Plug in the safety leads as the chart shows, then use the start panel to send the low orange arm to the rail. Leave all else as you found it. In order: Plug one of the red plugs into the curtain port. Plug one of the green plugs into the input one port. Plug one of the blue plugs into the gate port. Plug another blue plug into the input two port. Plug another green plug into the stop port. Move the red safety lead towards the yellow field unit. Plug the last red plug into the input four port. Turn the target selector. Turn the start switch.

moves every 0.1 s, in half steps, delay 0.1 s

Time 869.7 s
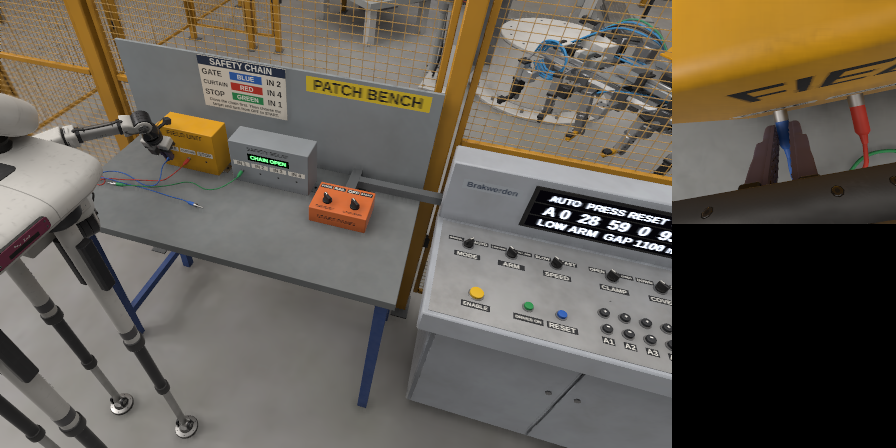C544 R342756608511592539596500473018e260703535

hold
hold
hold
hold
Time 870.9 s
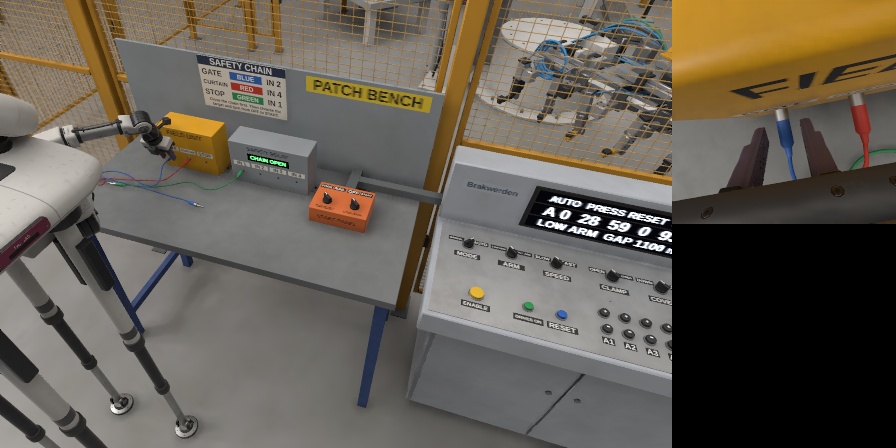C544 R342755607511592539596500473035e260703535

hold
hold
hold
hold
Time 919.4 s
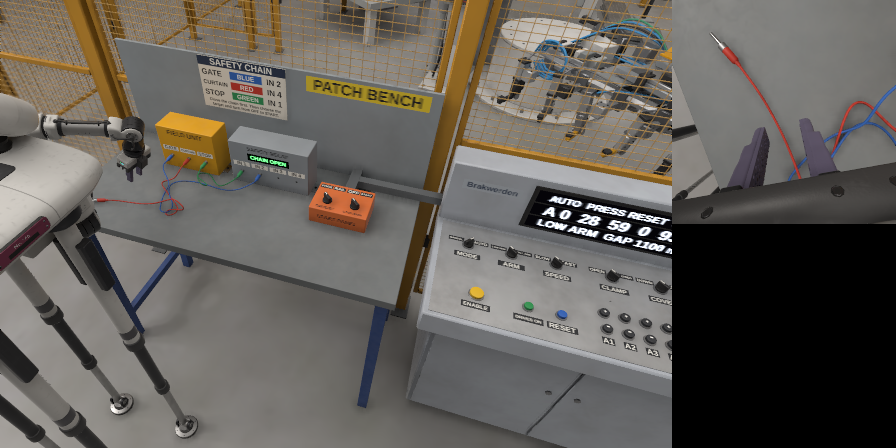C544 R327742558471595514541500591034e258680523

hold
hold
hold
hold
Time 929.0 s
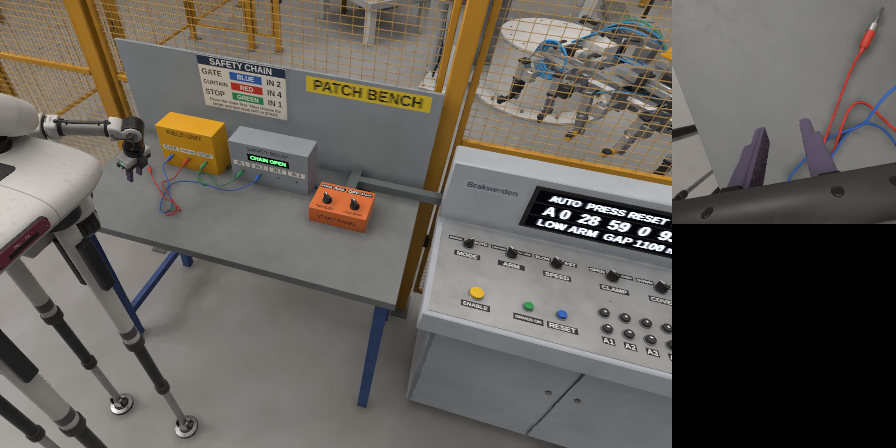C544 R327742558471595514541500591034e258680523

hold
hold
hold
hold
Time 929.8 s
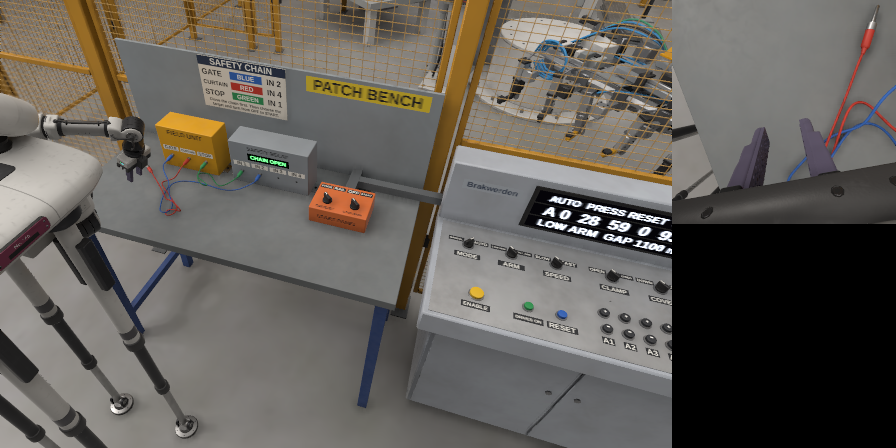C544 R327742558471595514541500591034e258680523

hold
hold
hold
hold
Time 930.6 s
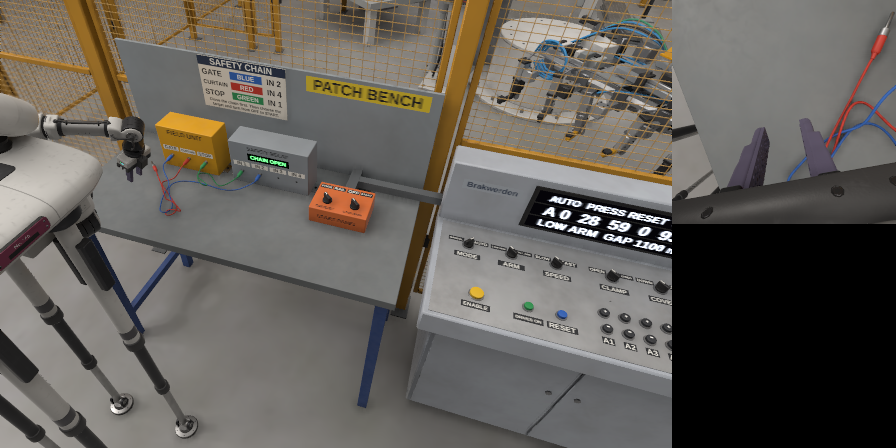C544 R327742558471595514541500591034e258680523

hold
hold
hold
hold
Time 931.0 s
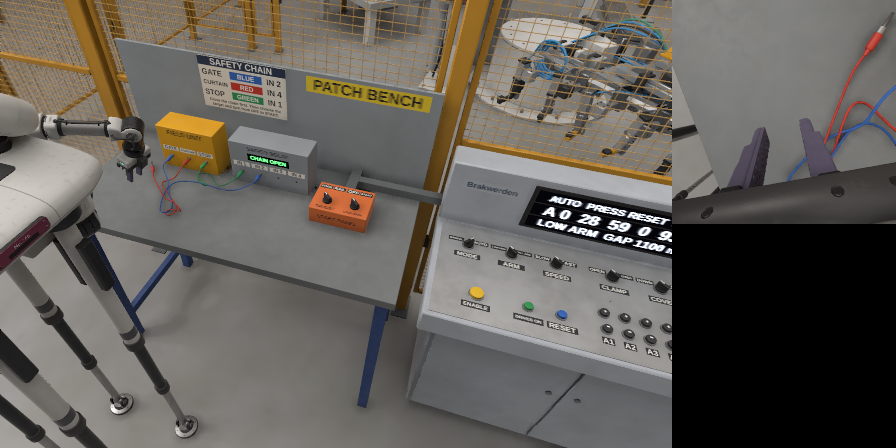C544 R327742558471595514541500591034e258680523

hold
hold
hold
hold
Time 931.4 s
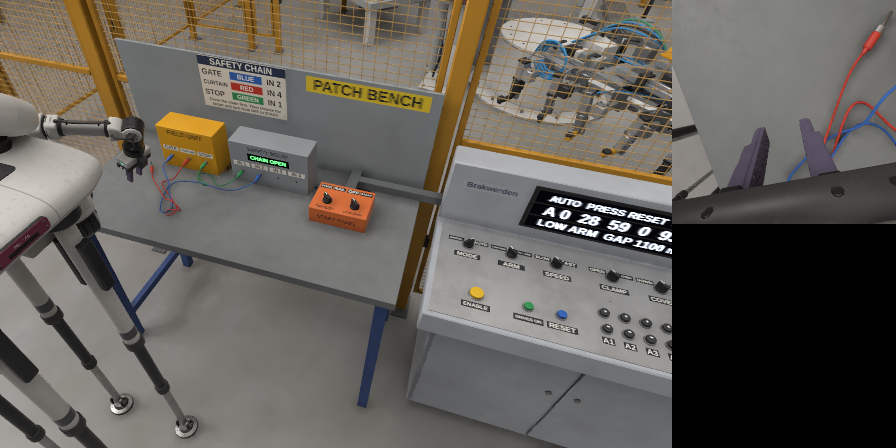C544 R327742558471595514541500591034e258680523

hold
hold
hold
hold
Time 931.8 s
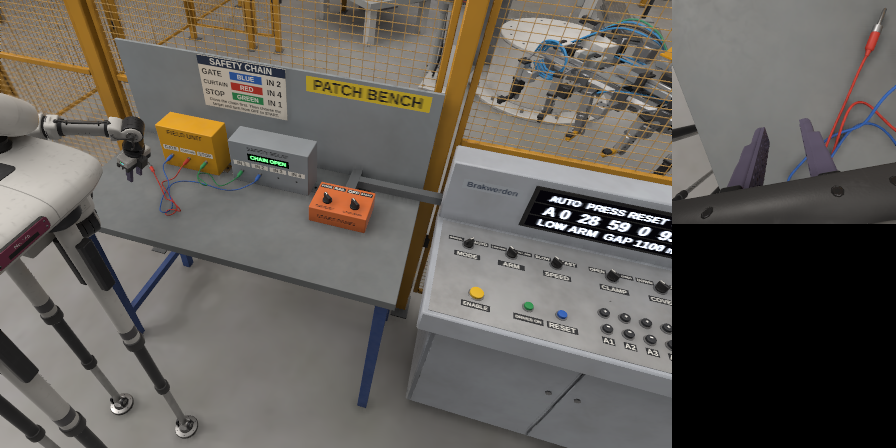C544 R327742558471595514541500591034e258680523

hold
hold
hold
hold
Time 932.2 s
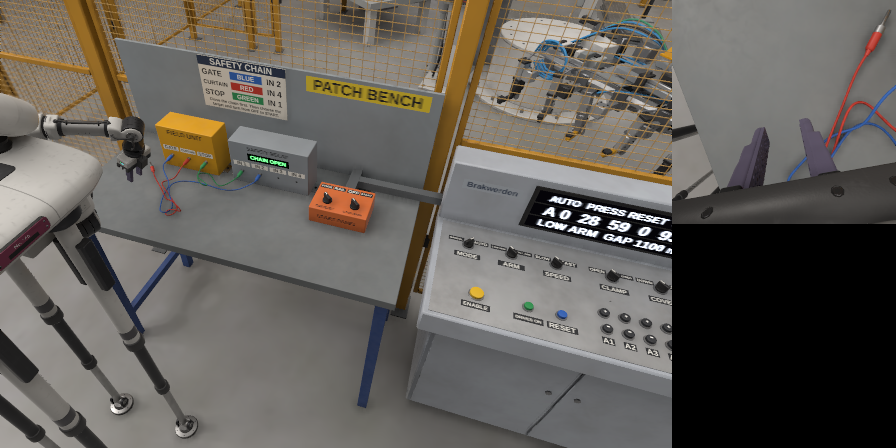C544 R327742558471595514541500591034e258680523

hold
hold
hold
hold
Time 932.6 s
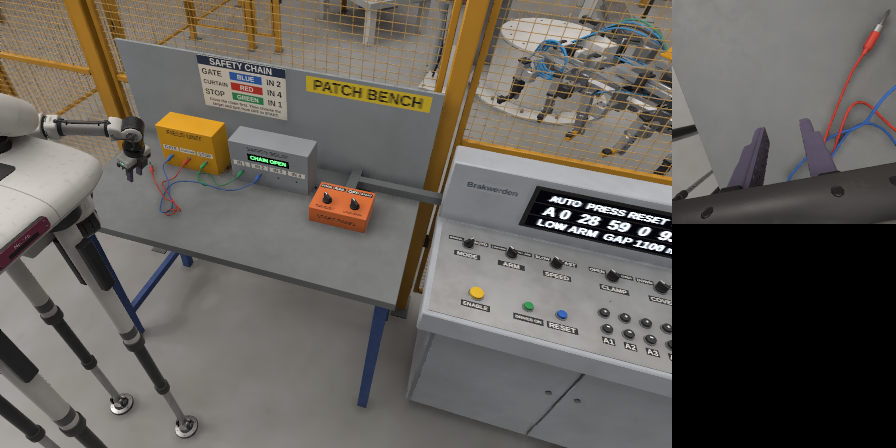C544 R327742558471595514541500591034e258680523

hold
hold
hold
hold
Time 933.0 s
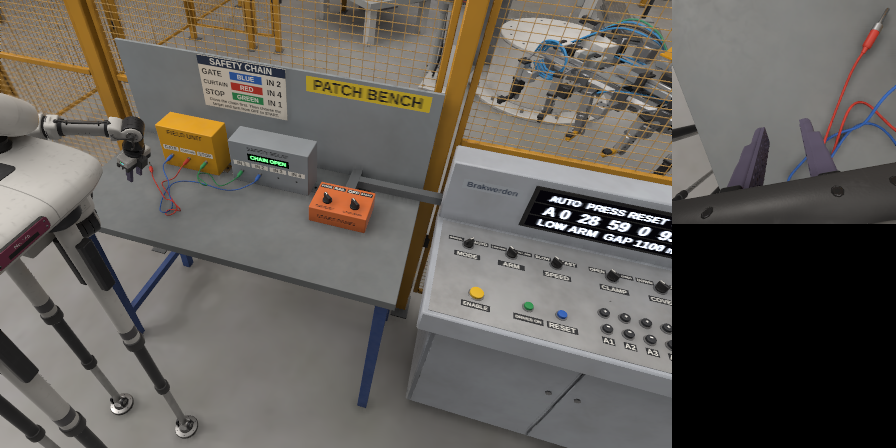C544 R327742558471595514541500591034e258680523

hold
hold
hold
hold
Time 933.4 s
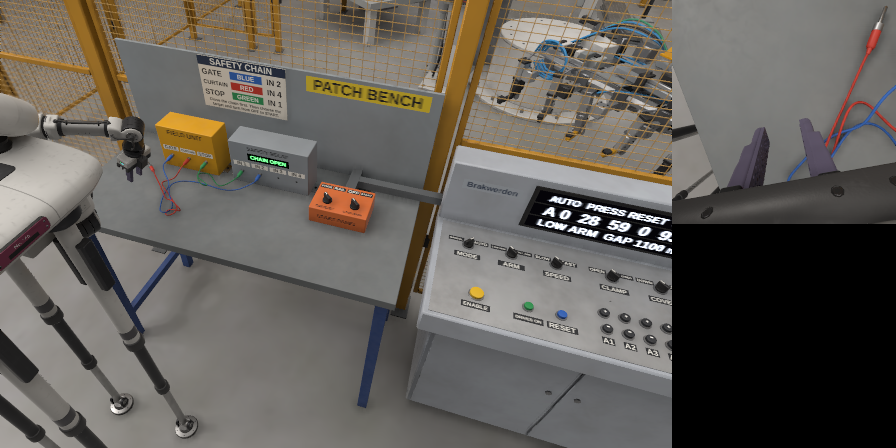C544 R327742558471595514541500591034e258680523

hold
hold
hold
hold
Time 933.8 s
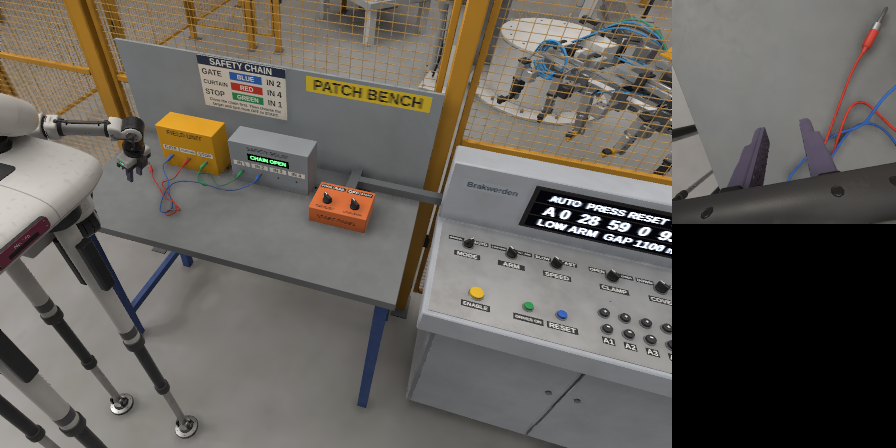C544 R327742558471595514541500591034e258680523

hold
hold
hold
hold
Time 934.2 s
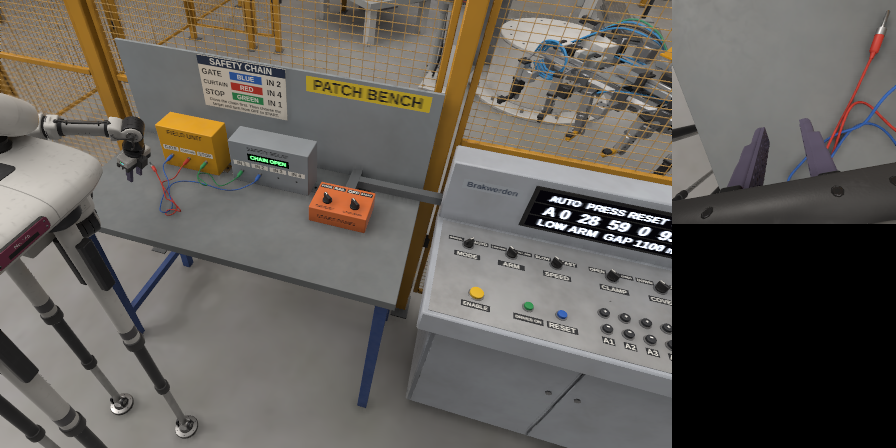C544 R327742558471595514541500591034e258680523

hold
hold
hold
hold
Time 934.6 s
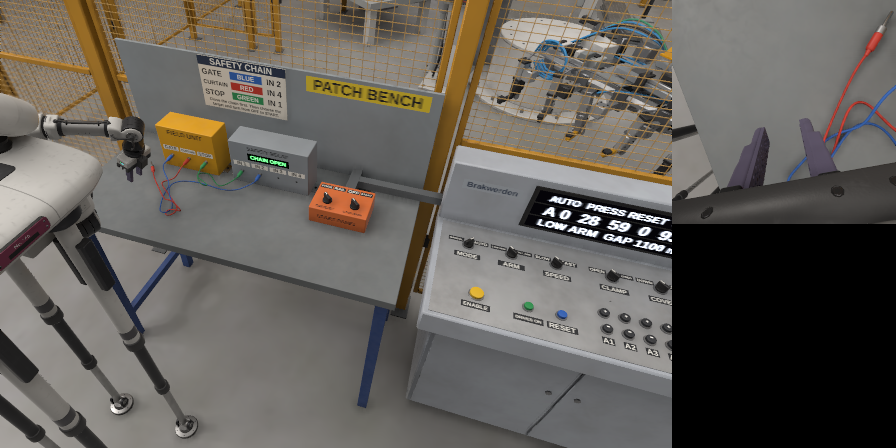C544 R327742558471595514541500591034e258680523

hold
hold
hold
hold
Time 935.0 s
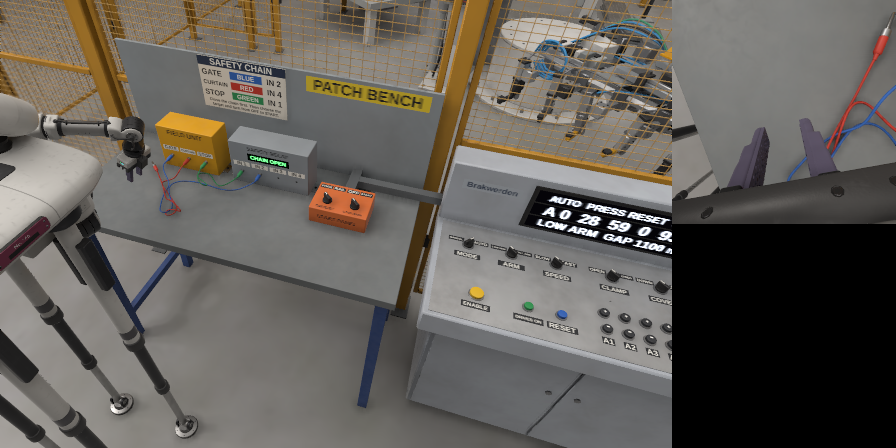C544 R327742558471595514541500591034e258680523

hold
hold
hold
hold
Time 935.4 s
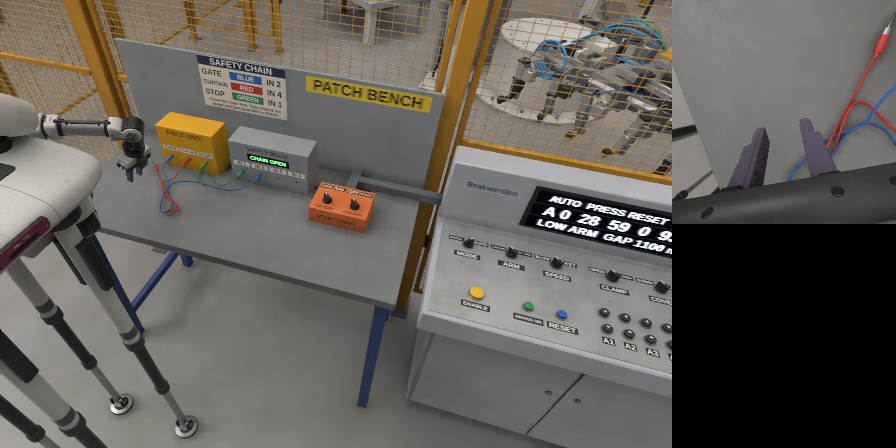C544 R327742558471595514541500591034e258680523

hold
hold
hold
hold
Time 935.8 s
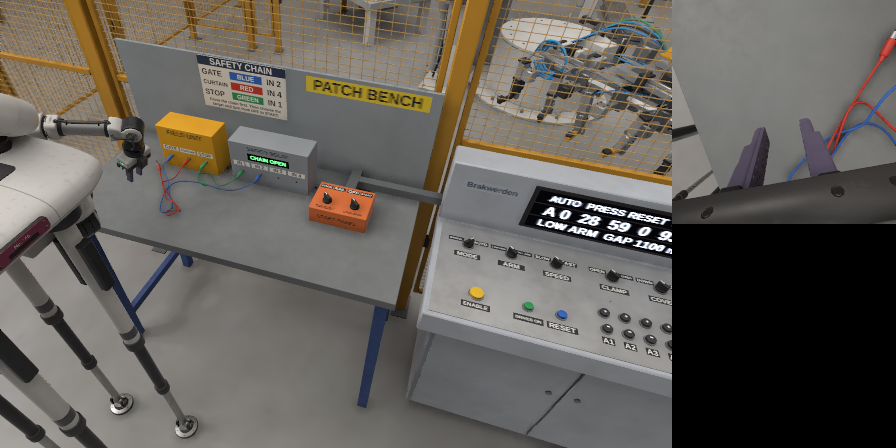C544 R327742558471595514541500591034e258680523

hold
hold
hold
hold
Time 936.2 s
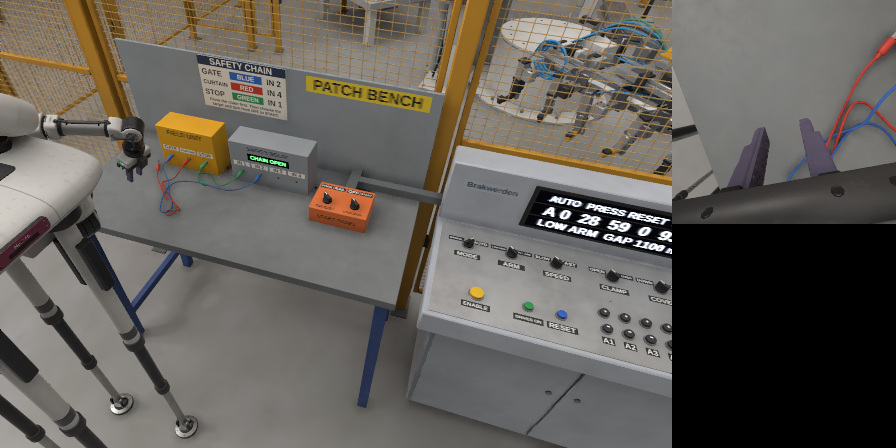C544 R327742558471595514541500591034e258680523

hold
hold
hold
hold
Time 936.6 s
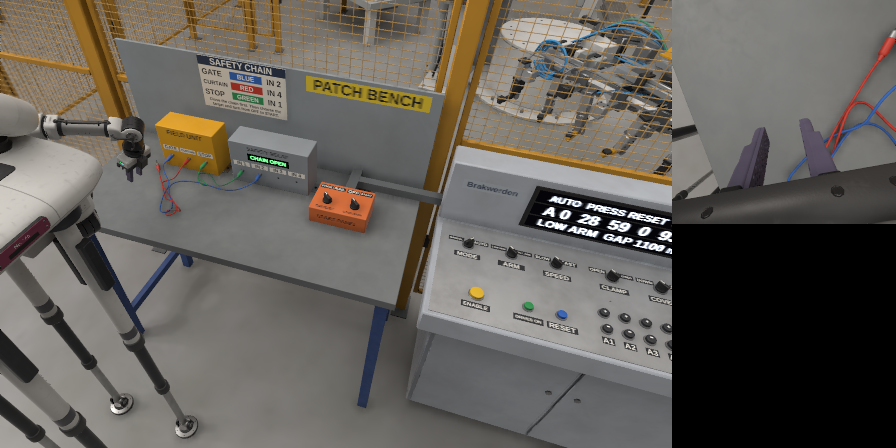C544 R327742558471595514541500591034e258680523

hold
hold
hold
hold
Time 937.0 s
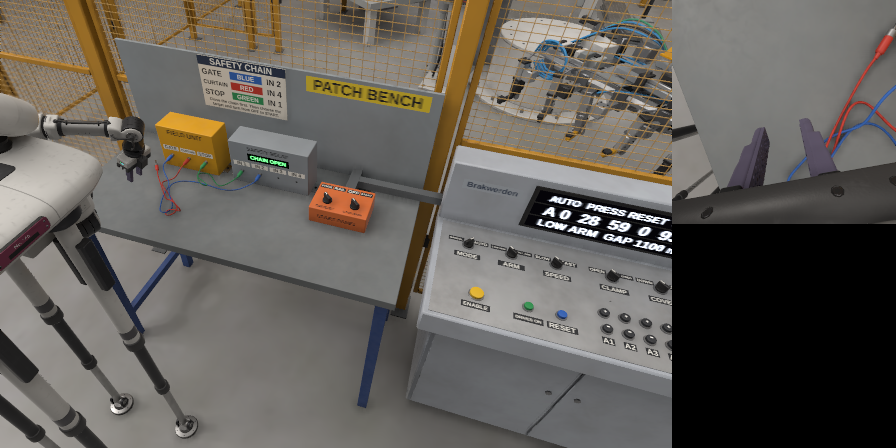C544 R327742558471595514541500591034e258680523

hold
hold
hold
hold
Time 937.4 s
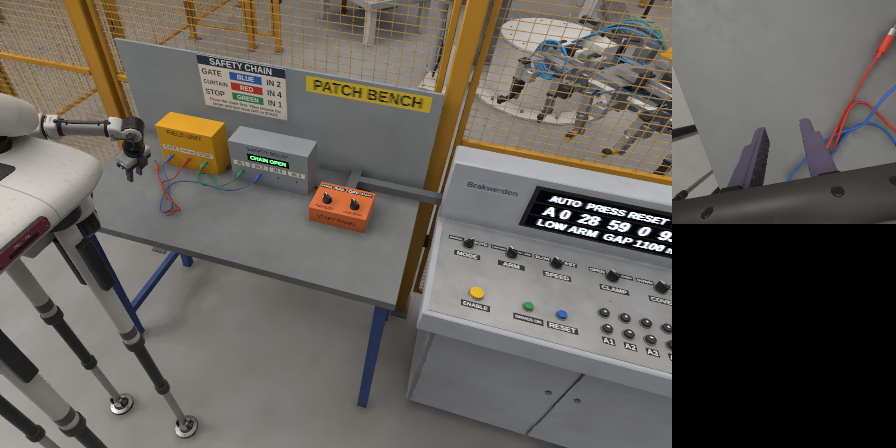C544 R327742558471595514541500591034e258680523

hold
hold
hold
hold
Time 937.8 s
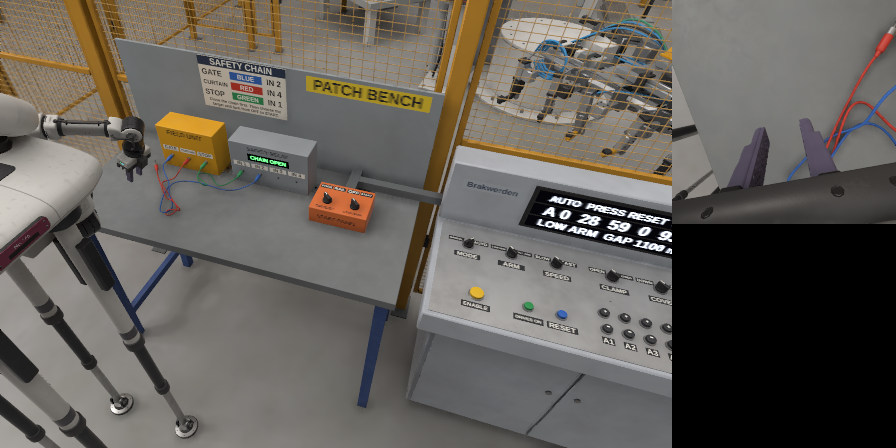C544 R327742558471595514541500591034e258680523

hold
hold
hold
hold
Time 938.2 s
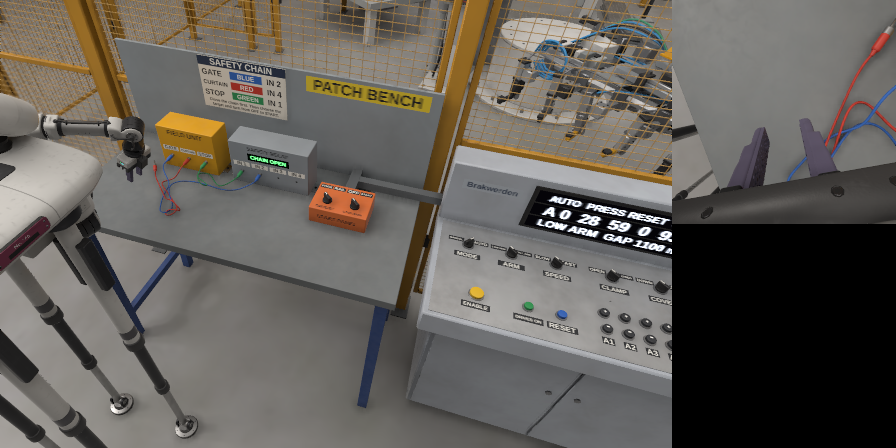C544 R327742558471595514541500591034e258680523

hold
hold
hold
hold
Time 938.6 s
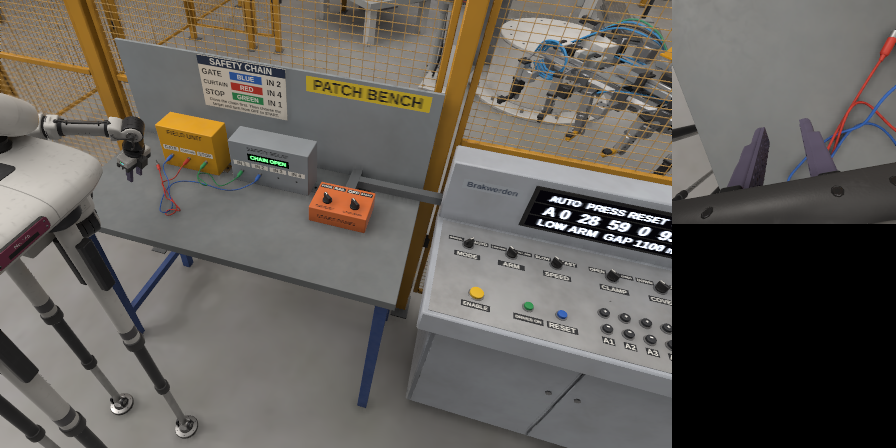C544 R327742558471595514541500591034e258680523

hold
hold
hold
hold
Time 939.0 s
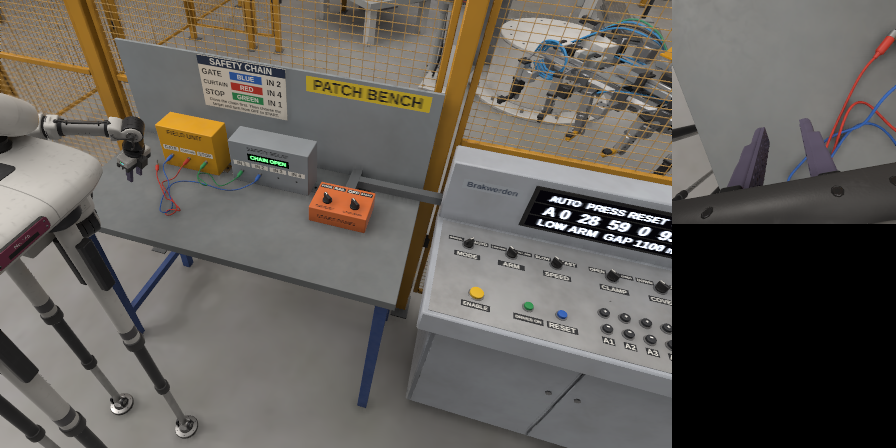C544 R327742558471595514541500591034e258680523

hold
hold
hold
hold
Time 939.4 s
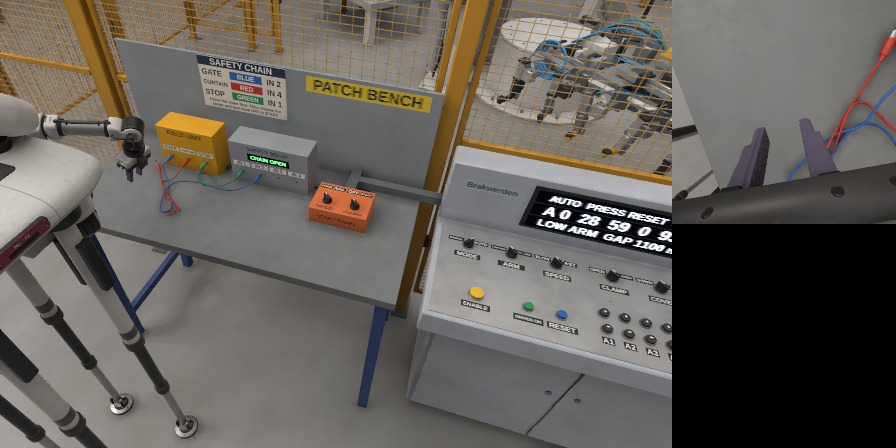C544 R327742558471595514541500591034e258680523

hold
hold
hold
hold
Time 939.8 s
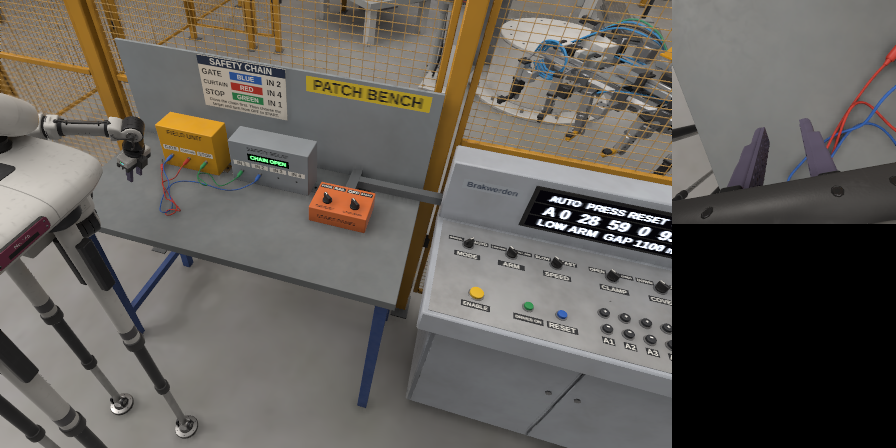C544 R327742558471595514541500591034e258680523

hold
hold
hold
hold
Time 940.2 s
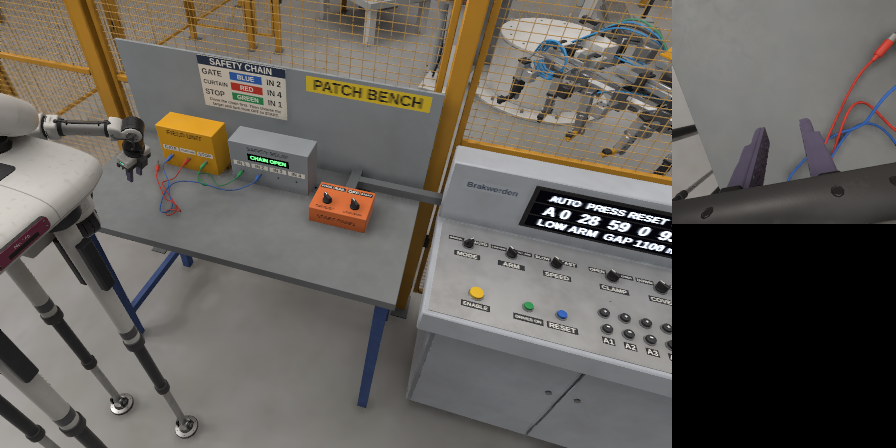C544 R327742558471595514541500591034e258680523

hold
hold
hold
hold
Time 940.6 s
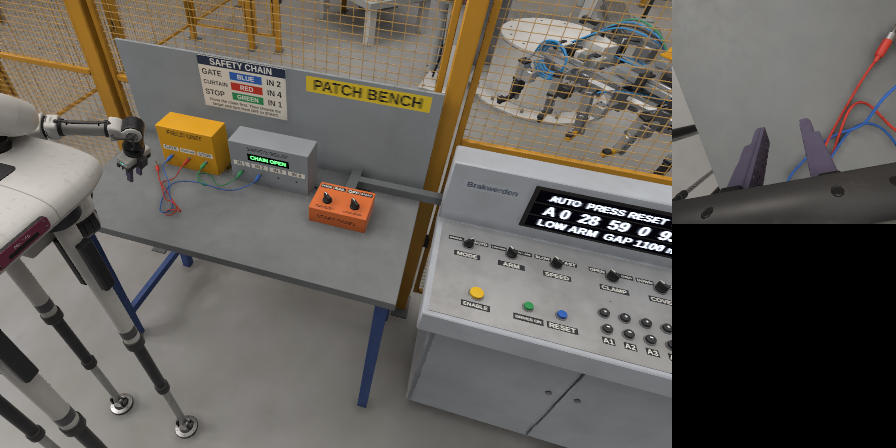C544 R327742558471595514541500591034e258680523

hold
hold
hold
hold
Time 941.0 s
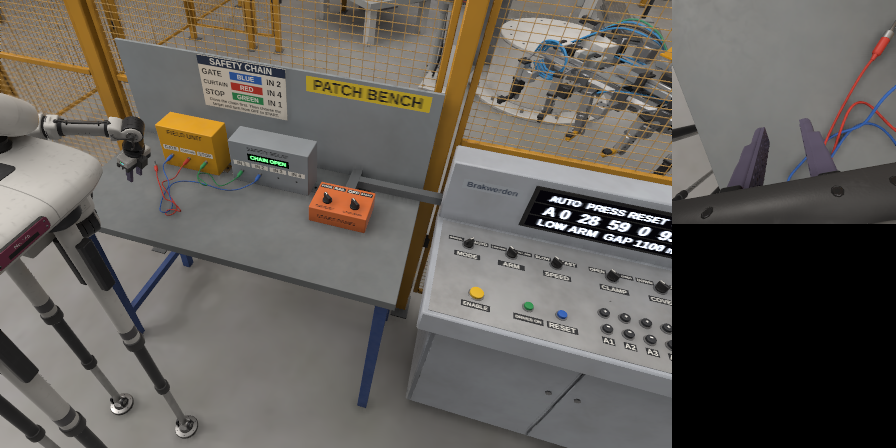C544 R327742558471595514541500591034e258680523

hold
hold
hold
hold
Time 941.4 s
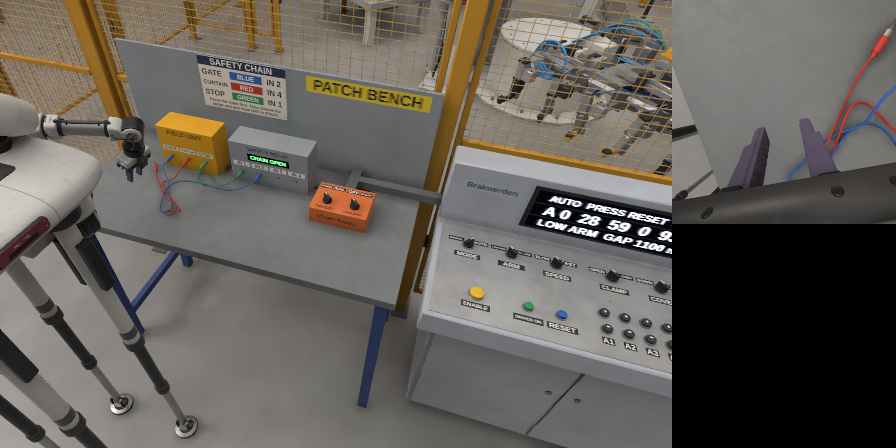C544 R327742558471595514541500591034e258680523

hold
hold
hold
hold
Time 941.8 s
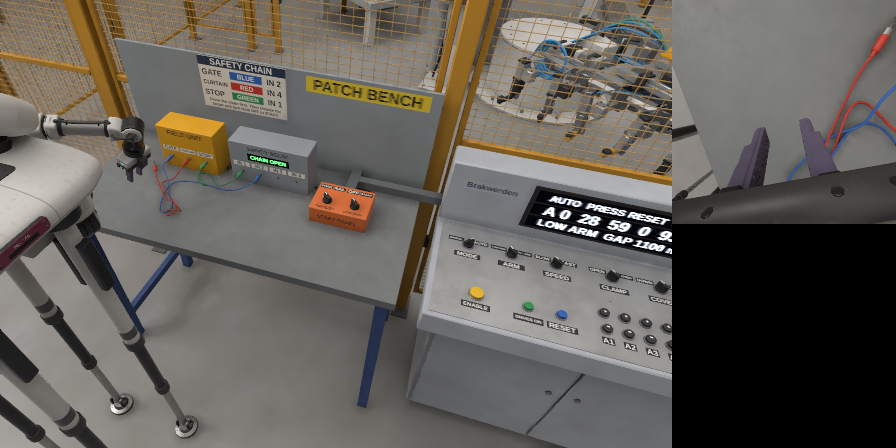C544 R327742558471595514541500591034e258680523

hold
hold
hold
hold
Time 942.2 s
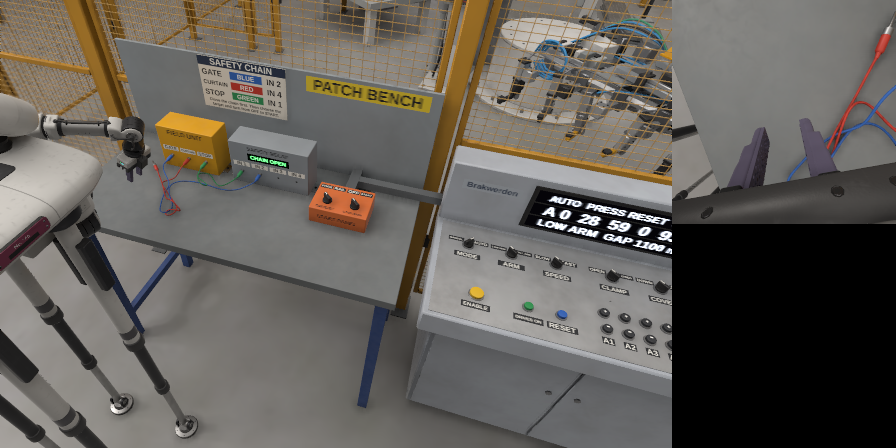C544 R327742558471595514541500591034e258680523

hold
hold
hold
hold
